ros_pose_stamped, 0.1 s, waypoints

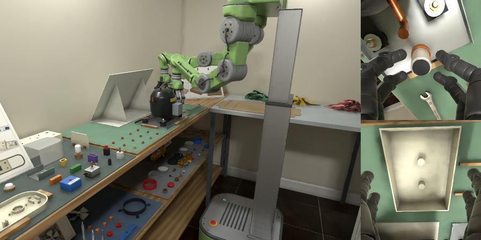R 660 -226 899, 0 0 -100, -100 1 0, 126, tips 18 -74 147, 18 74 146, -18 74 147, -18 -74 147. L 479 -38 897, 2 1 -100, 87 -50 1, 40, tips 18 28 146, 18 -28 146, -18 -28 146, -18 28 147. Base. Camera -165 1311 1248, 39 -87 -29, -91 -42 2
right_pose: {position: {x: 0.6601, y: -0.2257, z: 0.8989}, orientation: {x: 0.705, y: -0.709, z: 0.001, w: 0.001}}
right_gripper: {position: 0.1261}
right_thumb: {thumb_x: 0.0184, thumb_y: -0.0743, thumb_z: 0.1468}
right_index: {index_x: 0.0184, index_y: 0.0735, index_z: 0.1465}
right_middle: {middle_x: -0.0184, middle_y: 0.0737, middle_z: 0.1467}
right_ring: {ring_x: -0.0184, ring_y: -0.0737, ring_z: 0.1466}
left_pose: {position: {x: 0.4791, y: -0.0381, z: 0.8965}, orientation: {x: -0.865, y: -0.501, z: -0.009, w: 0.000}}
left_gripper: {position: 0.0399}
left_thumb: {thumb_x: 0.0185, thumb_y: 0.0280, thumb_z: 0.1464}
left_index: {index_x: 0.0184, index_y: -0.0279, index_z: 0.1463}
left_middle: {middle_x: -0.0184, middle_y: -0.0285, middle_z: 0.1463}
left_ring: {ring_x: -0.0184, ring_y: 0.0280, ring_z: 0.1465}
base: {forward: 0.0000, left: 0.0000, turn_left: 0.000}

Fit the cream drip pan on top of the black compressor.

right_pose: {position: {x: 0.6594, y: -0.2251, z: 0.8999}, orientation: {x: 0.705, y: -0.709, z: 0.001, w: 0.002}}
right_thumb: {thumb_x: 0.0184, thumb_y: -0.0743, thumb_z: 0.1466}
right_index: {index_x: 0.0184, index_y: 0.0739, index_z: 0.1463}
right_middle: {middle_x: -0.0184, middle_y: 0.0736, middle_z: 0.1466}
right_ring: {ring_x: -0.0184, ring_y: -0.0741, ring_z: 0.1465}
left_pose: {position: {x: 0.4791, y: -0.0381, z: 0.9105}, orientation: {x: -0.865, y: -0.501, z: -0.002, w: 0.003}}
left_gripper: {position: 0.0396}
left_thumb: {thumb_x: 0.0185, thumb_y: 0.0278, thumb_z: 0.1464}
left_index: {index_x: 0.0184, index_y: -0.0277, index_z: 0.1463}
left_middle: {middle_x: -0.0184, middle_y: -0.0289, middle_z: 0.1463}
left_ring: {ring_x: -0.0184, ring_y: 0.0276, ring_z: 0.1465}
